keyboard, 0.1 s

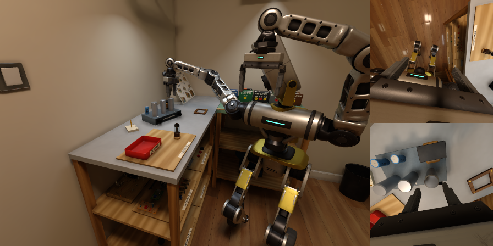R -95 239 1142, -1 100 0, 62 1 79, 54. L 256 108 579, 0 100 0, -75 0 66, 110. Base. Camera 408, 0 37 93, 100 1 0

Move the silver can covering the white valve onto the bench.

R> f1 w2 e1
